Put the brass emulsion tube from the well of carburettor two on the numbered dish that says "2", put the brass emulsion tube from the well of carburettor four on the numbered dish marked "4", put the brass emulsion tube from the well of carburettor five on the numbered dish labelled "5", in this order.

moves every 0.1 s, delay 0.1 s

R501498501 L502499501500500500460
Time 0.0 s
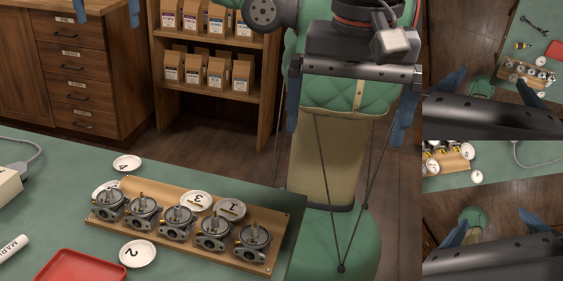C533 R446567466500600500404500527110e425521591 L540568358500600500404500527110e657532404

L500501502498499501460
R499498502 L498505504496499502460
R497497504 L495510506492498502460
R494496506 L493516509487496503460
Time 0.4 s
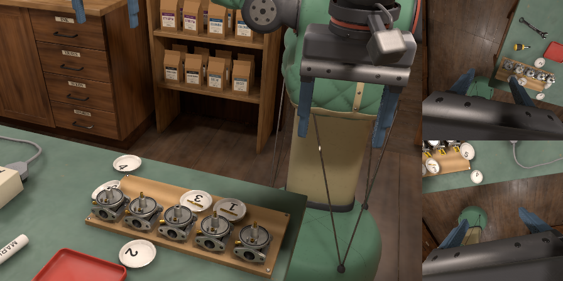C533 R446567467500600500404500527110e425521591 L539569358499600496403500526070e658533404

R491495507 L490521511484495504460
R489495508 L490523511482494504475
R487494508 L489525511482494504500
R486494509 L489524511482495504500
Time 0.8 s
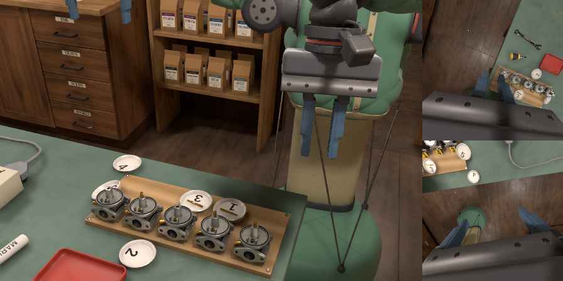C533 R441566469500600500404500527110e424524594 L534579362495596472402501518022e661532404

R484493510 L489525512482495503500
R484493511 L489524512482495503500
R484493511 L489523512482494503500e478495502
R484493511 L489524512481494502500
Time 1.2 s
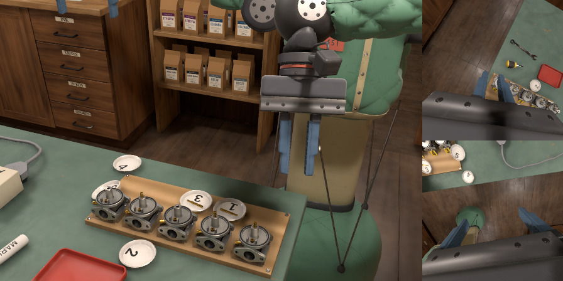C533 R434564473500600500404500527110e422529597 L529590367494585448401500511022e659530405

R483493511 L488525513481495501500
R484494510 L488526513482495501500
R485494509e502499502 L489525512481494501500
R487494508e508486505 L489525512481494501500
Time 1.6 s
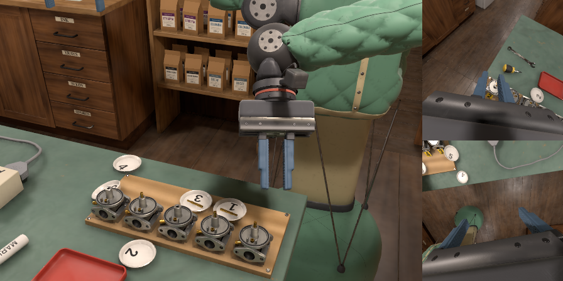C533 R427562477500600500404500527110e421534600 L523601372498568427400500502022e648528406

R490494508e508485504 L490523512483495500500
R492494508e503493501 L491521511484495499500
R493496506 L492518509487496499500
R495497503 L494512507491497500500
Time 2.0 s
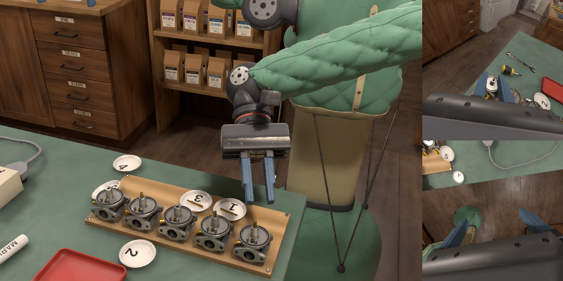C533 R422560480500600500404500527110e424530604 L519611376505548412400500495022e632529408

R499497502 L498505504495498500500
L501500502
L501498501499500500500
R502498501
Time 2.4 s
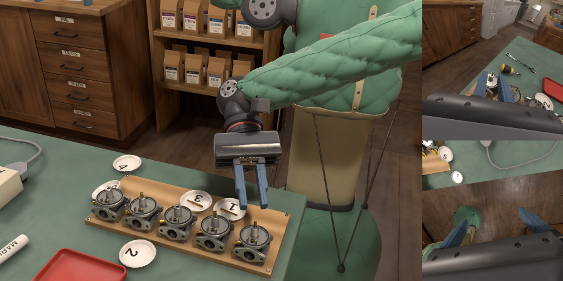C533 R421560480500600500404500527110e424530604 L517614377507542410400500492022e625531409

hold
hold
hold
R502497502 L503497501
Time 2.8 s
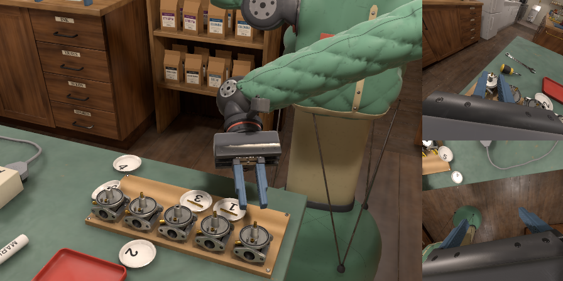C533 R420560480500600500404500527110e424530604 L517614377507542410400500493022e624531409

L503497501
hold
hold
L501499500
L501501497
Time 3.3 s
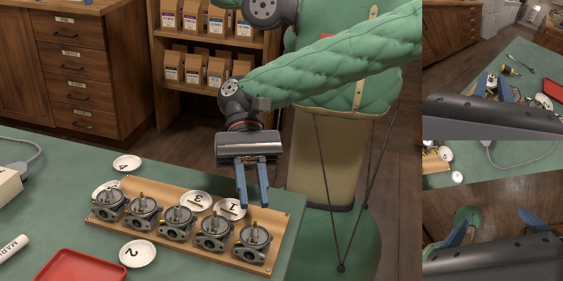C533 R421560480500600500404500527110e424530604 L518613377507542410400500492022e625531409

R502498501 L501503493
L501504490
L502505489
L502505490
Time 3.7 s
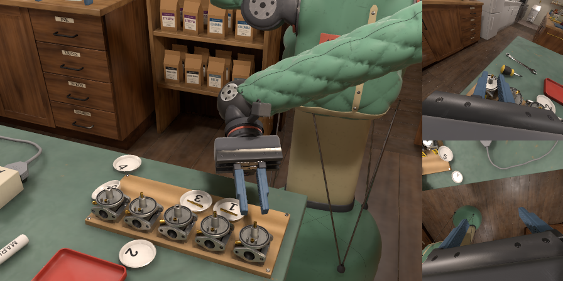C533 R421560480500600500404500527110e424530604 L517615375507542410400500492022e625532408

L501503492
L501501496
hold
hold
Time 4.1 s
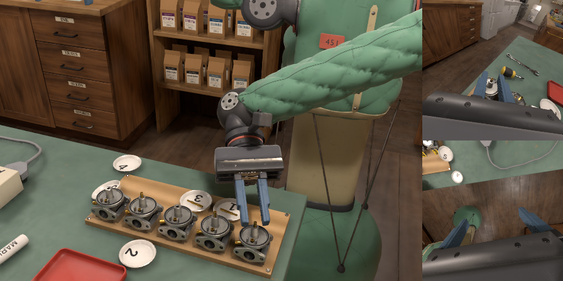C533 R421560480500600500404500527110e424530604 L518617371507542410400500492022e625534408

hold
hold
L501498500500500500478
hold
hold
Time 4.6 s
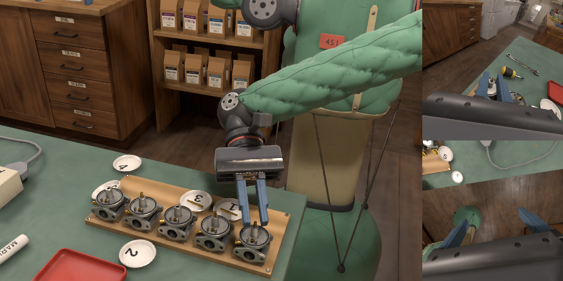C533 R421560480500600500404500527110e424530604 L518617371507542410400500492006e625534408

hold
L501498501
L501494501
L501488501
L501481501
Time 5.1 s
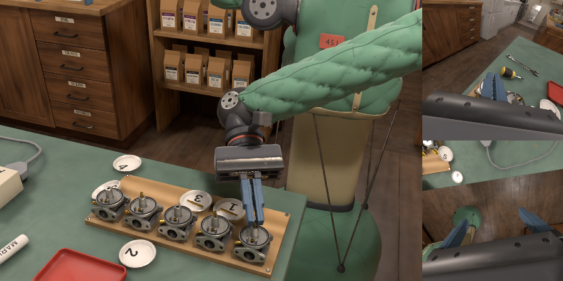C533 R421560480500600500404500527110e424530604 L518616371507542410400500492004e625533408

L500478501501500501500
L495479501506498501500
L488484500511496501500
L479494499515495501500
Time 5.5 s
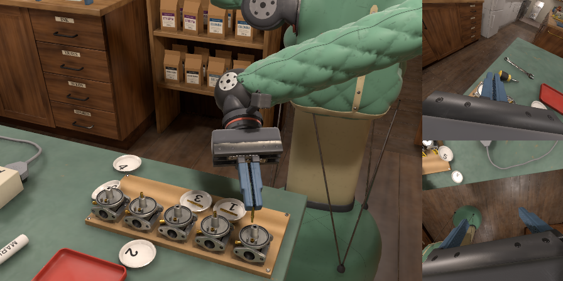C533 R421559481500600500404500527110e424530604 L516608371508547412400500491004e627530409

L472502498517494502500
L468505499518493503500
L468505499518493504500
L468505500518494504500
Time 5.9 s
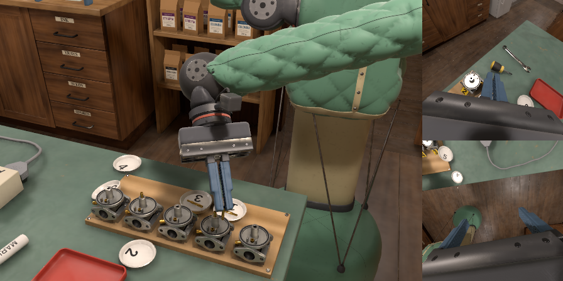C533 R421560480500600500404500527110e424530604 L503609370514568428402500481004e619536408

L469505500518494505500
L468506500518494505500
L468506499518493506500
L469507500517494506500
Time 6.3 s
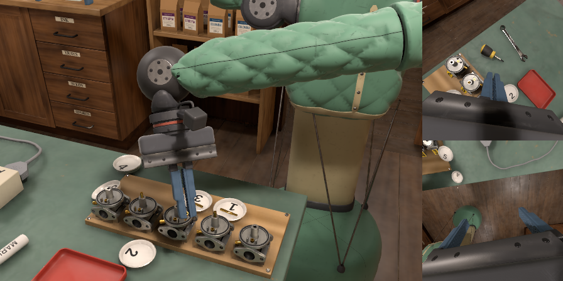C533 R421560480500600500404500527110e424530604 L489612370515585450404501472004e608546409

L469507500517494506500
L472509500517494507500
R502498501 L475512500517493507500
L482516500516493507500
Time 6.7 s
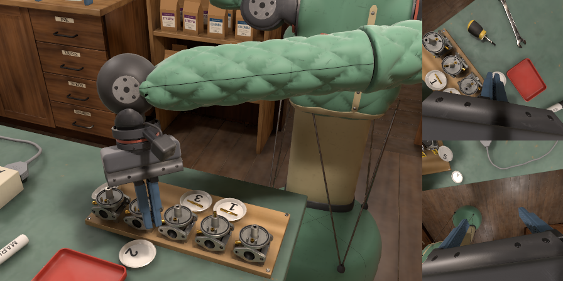C533 R421560480500600500404500527110e424530604 L476616369511596475407500463004e596558411

L487521501516493508500
L495525500515494508500
L499526500513495508500
L501521501510496506500
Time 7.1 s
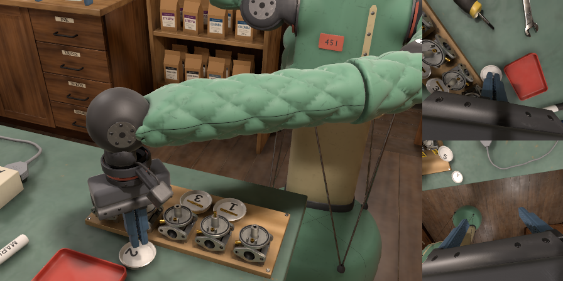C533 R421560480500600500404500527110e424530604 L471626369501600498411500454004e591570412

L502513502507497504500
L502505502
hold
hold
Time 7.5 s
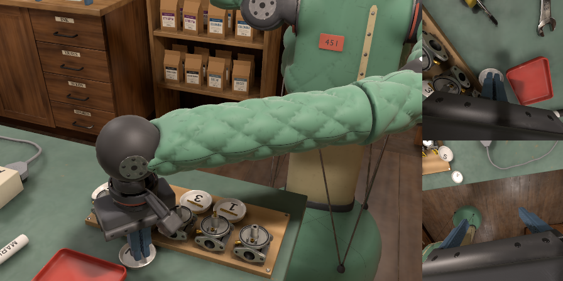C533 R421560480500600500404500527110e424530605 L471632369496600507413500451004e593577411

hold
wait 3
L502497501
hold
hold
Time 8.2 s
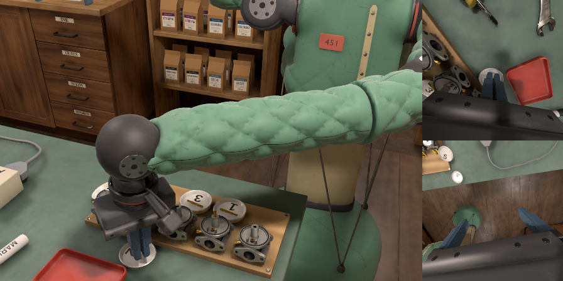C533 R421560480500600500404500527110e424530604 L471632369496600506413500451004e593576411

hold
L501501501
L501504501
L501506501
L501505501
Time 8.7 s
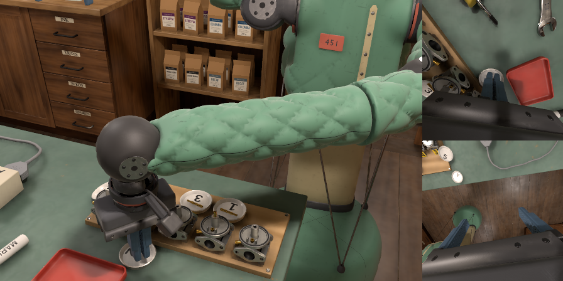C533 R421560480500600500404500527110e424530604 L471633369496600506413500451004e593577411

hold
hold
hold
L501499501500500500511
hold
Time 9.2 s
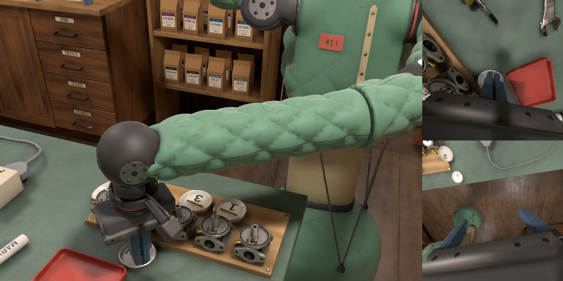C533 R421560480500600500404500527110e424530605 L471634369496600506413500451004e593578411

hold
hold
L502498501
hold
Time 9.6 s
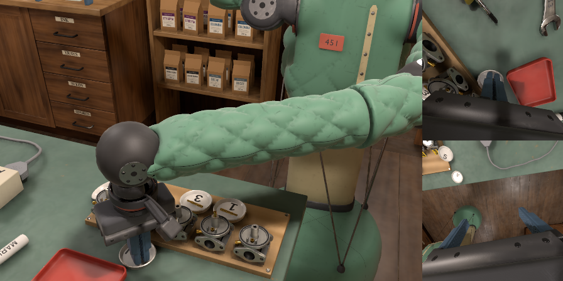C533 R421560480500600500404500527110e424530604 L471634369496600507413500451004e592578411

hold
hold
hold
hold
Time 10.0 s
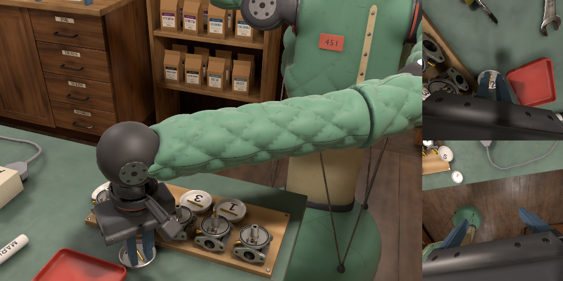C533 R421560480500600500404500527110e424530604 L471634369497600507413500451015e592578411

L501494501497501499507
L501489501494503497500
L501483501491505495500
L501478501488507494500
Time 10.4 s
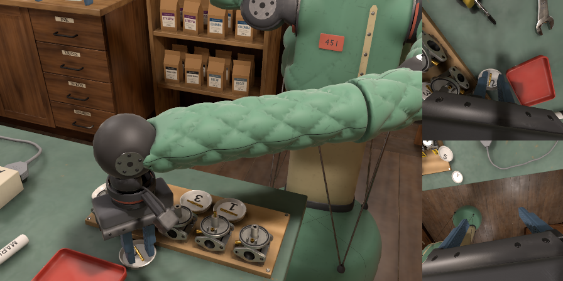C533 R421560480500600500404500527110e424530605 L471632369500600501411500454022e592576411

L501477504485508494500
L501479507484509494500
L501482511484509494500
L501485514483509494500
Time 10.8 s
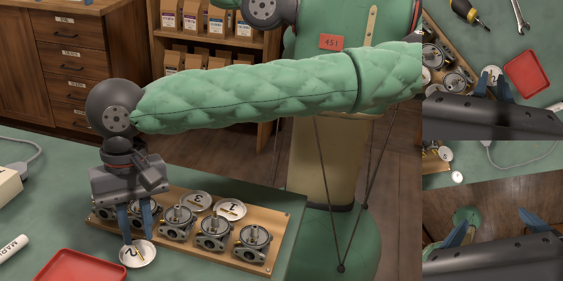C533 R421560480500600500404500527110e424530604 L471624371507598479406500465022e591566413

L501488517483509494500
L501490519483508495500
L501491521483509496500
L501491521483509497500
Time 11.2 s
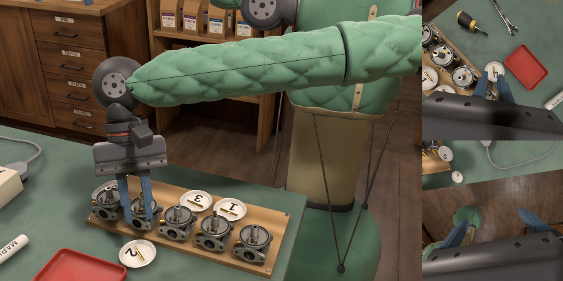C533 R421560480500600500404500527110e424530604 L471619378511588455403500477022e591556415

L501492520483509497500
L501492520483508498500
L501492520483508498500
L501492520483509498500
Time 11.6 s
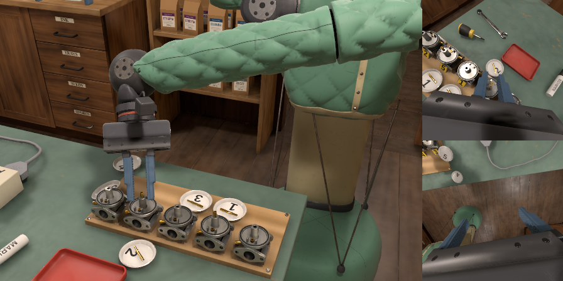C533 R421560480500600500404500527110e424530604 L470617386507574433401500490022e591546417

L501493519483509499500
L501494514483508500500
L501499505484508501500
L500502497486507501500
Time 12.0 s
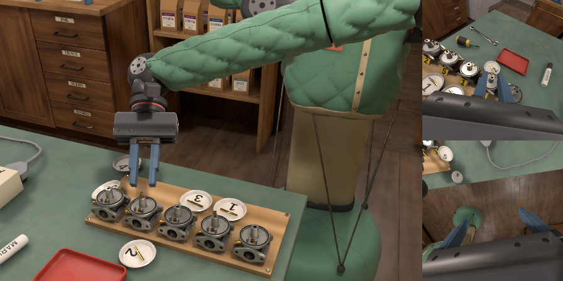C533 R421560480500600500404500527110e424530604 L470615393498555416400500503022e589538422

L500504492490505501500
L500503492493504500500
L501501494496502500500
hold
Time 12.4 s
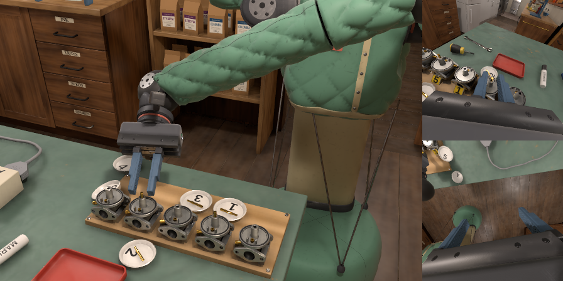C533 R421560480500600500404500527110e424530604 L470617389491543410401501510022e588537423

hold
hold
L502499501500500500478
hold
hold
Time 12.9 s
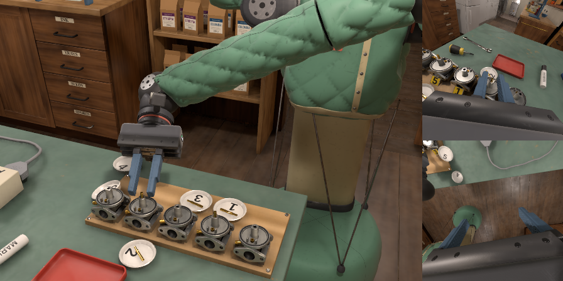C533 R421560480500600500404500527110e424530604 L470617389491542410401500510019e588537423

hold
L501497500
L501493500
L501488500
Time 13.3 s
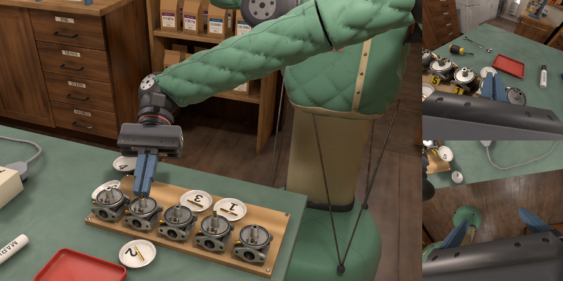C533 R421560480500600500404500527110e424530604 L470617389491542410401501510004e588537423

L502481500
L501477502501500501500
L499479507506500500500
L496485513511500499500
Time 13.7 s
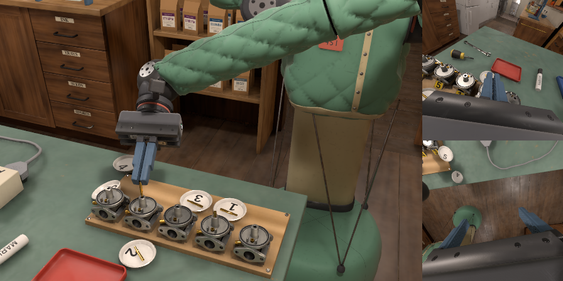C533 R421560480500600500404500527110e424530604 L470610389491544411401500510004e590533424

L493493521515500498500
L491501528517500498500
L490505532518500498500
L490506532519500498500
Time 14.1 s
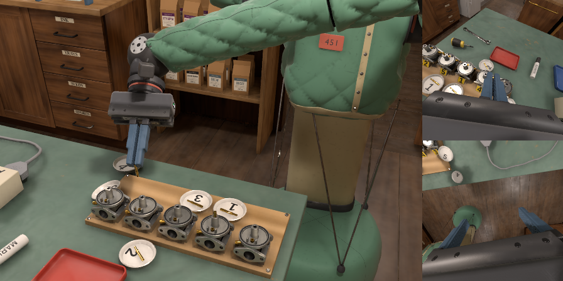C533 R421560480500600500404500527110e424530604 L466608399492562422401500510004e590534423

L490506532519500498500
L490506532518500499500
L490506533519500499500
L490505532519500498500
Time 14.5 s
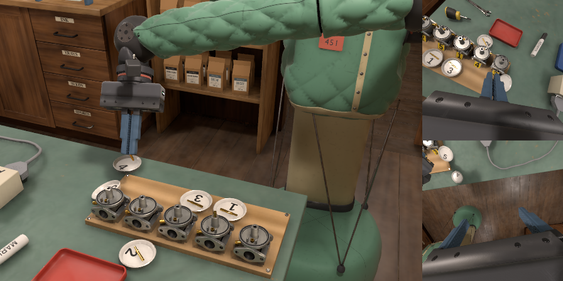C533 R421560480500600500404500527110e424530604 L461611412494581442401500510004e588540422

L490506532519500498500
L490507532518500498500
L491509529518500498500
L492512527519500498500
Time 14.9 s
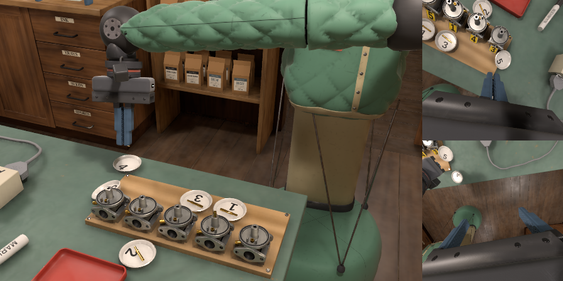C533 R421560480500600500404500527110e424530604 L456615425497594466401500510004e583548422

L494517521519500499500
L496522515519500499500
L499526508517500498500
L501527504515500498500
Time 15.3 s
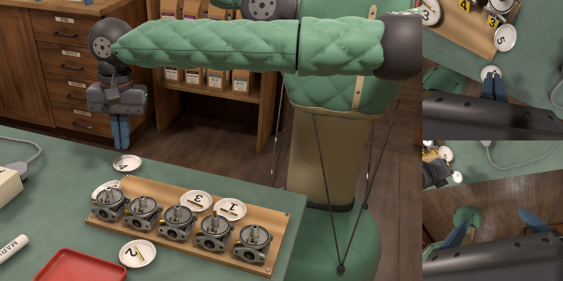C533 R421560480500600500404500527110e424529604 L453623433499600493401500510004e580561421

L501520502511500499500
L501512501507500500500
L502504501503500500500
L502501501
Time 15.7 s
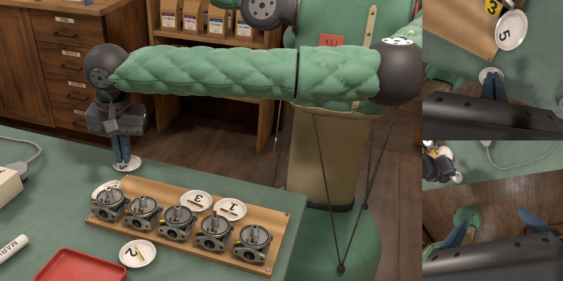C533 R421560480500600500404500527110e424530604 L453631433501600507401500510004e580572419

hold
hold
L501501500
L501504500
L501506500
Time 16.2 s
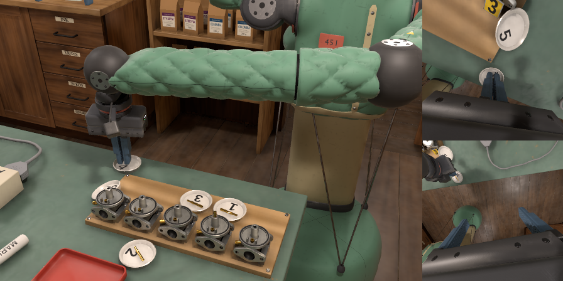C533 R421560480500600500404500527110e424530604 L453632433501600507401500510004e580573419

L501504500
L501502501
hold
hold
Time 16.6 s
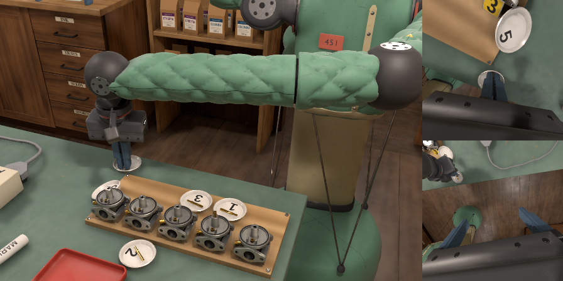C533 R421560480500600500404500527110e424529604 L453634433501600507401500510004e580574419

hold
L501498500500500500511
hold
hold
hold
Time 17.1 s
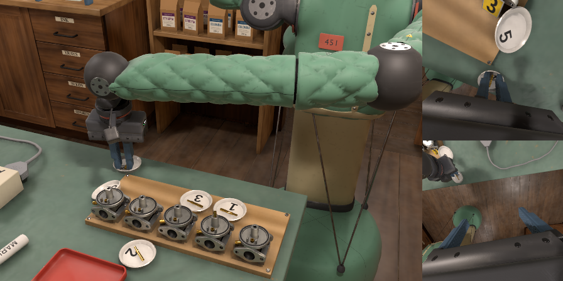C533 R421560480500600500404500527110e424530604 L453634433501600507401500510015e580574419

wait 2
L502490501497500501507
L502481500494500501500
L505473497490500501500
L510471492486500501500
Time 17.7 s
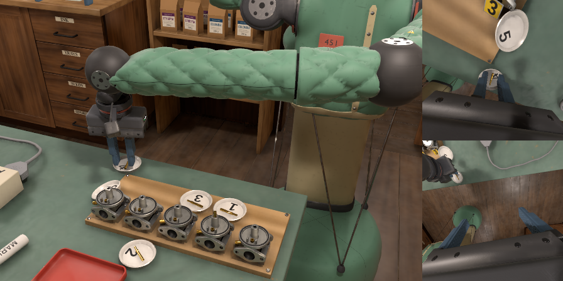C533 R421560480500600500404500527110e424530604 L453631433500600503401500510022e580571419

L518475483483500502500
L526483475482500502500
L530490470482500502500
L532491468482500502500
